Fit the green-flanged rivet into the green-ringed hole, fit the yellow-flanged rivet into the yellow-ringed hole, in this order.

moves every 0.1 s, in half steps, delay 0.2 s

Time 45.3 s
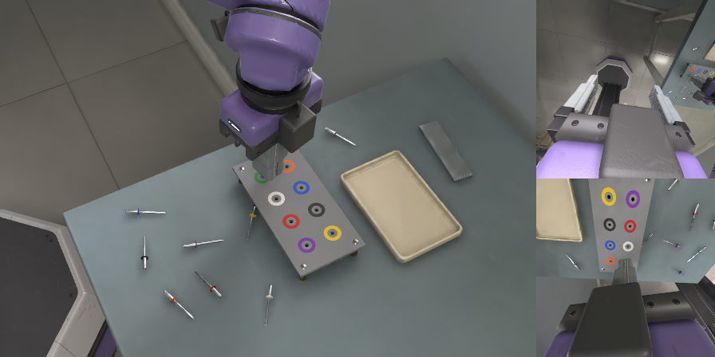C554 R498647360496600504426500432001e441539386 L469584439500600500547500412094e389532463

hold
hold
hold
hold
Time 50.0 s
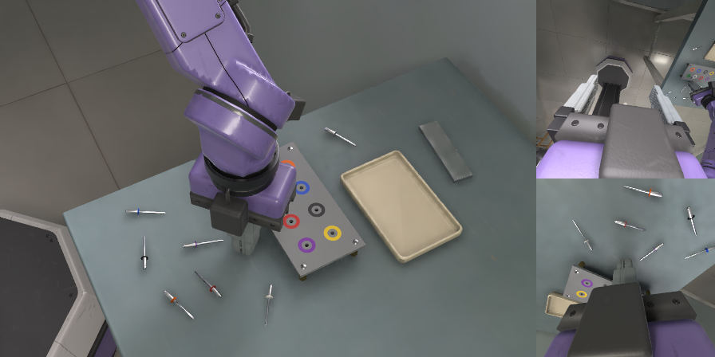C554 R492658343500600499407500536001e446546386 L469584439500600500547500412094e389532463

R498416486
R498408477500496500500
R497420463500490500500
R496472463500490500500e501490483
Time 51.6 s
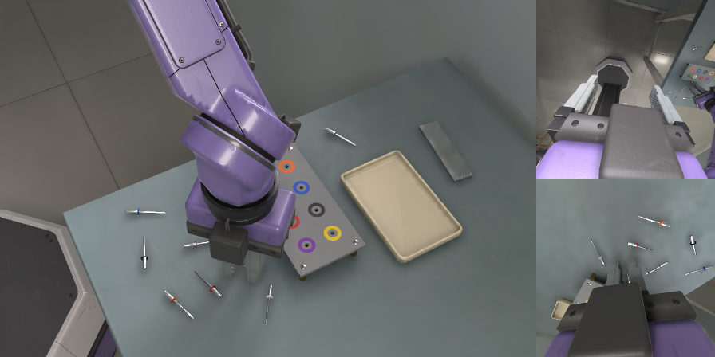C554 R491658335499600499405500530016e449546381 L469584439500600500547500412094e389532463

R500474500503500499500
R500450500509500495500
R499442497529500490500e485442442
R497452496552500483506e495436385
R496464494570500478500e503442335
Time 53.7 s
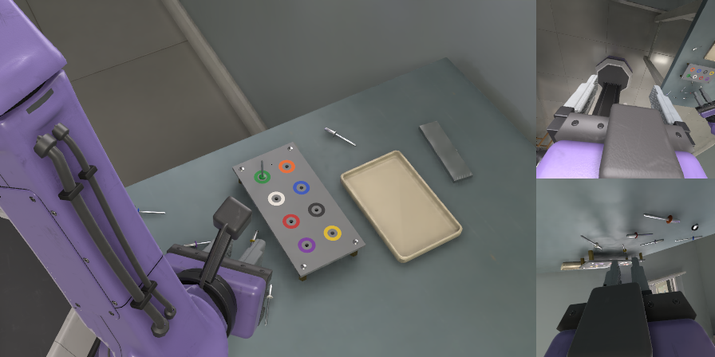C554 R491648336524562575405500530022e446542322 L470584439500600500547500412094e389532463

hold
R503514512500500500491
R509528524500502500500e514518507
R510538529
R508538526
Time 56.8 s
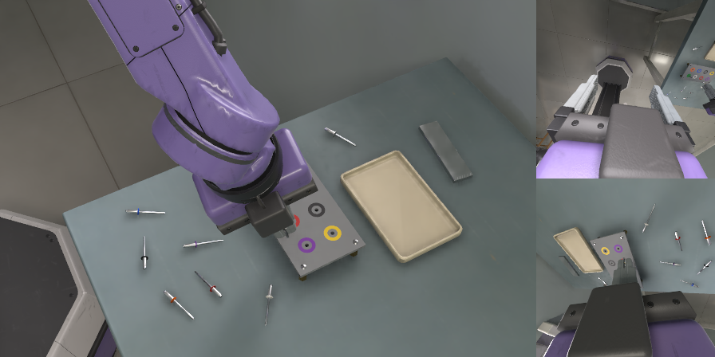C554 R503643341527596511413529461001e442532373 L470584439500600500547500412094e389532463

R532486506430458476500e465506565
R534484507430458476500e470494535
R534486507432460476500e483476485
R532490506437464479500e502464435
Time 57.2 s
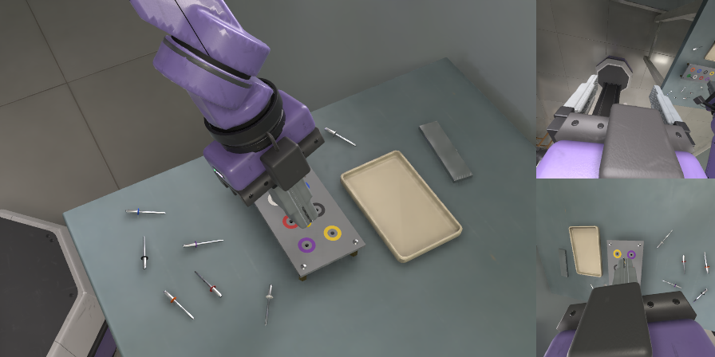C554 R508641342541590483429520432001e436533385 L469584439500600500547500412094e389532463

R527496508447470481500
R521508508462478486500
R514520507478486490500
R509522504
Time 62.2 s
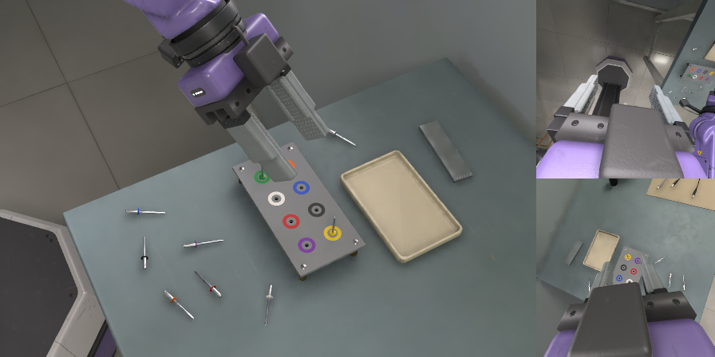C554 R506626348557574464447500416050e422521381 L469584439500600500547500412094e389532463

hold
hold
hold
hold
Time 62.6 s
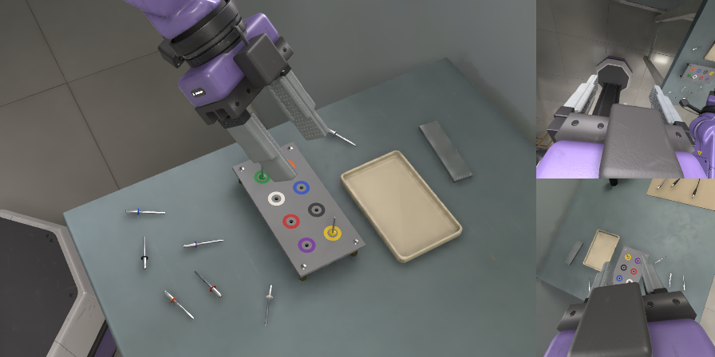C554 R506626348557574464446500416050e422521381 L469584439500600500547500412094e389532463

done
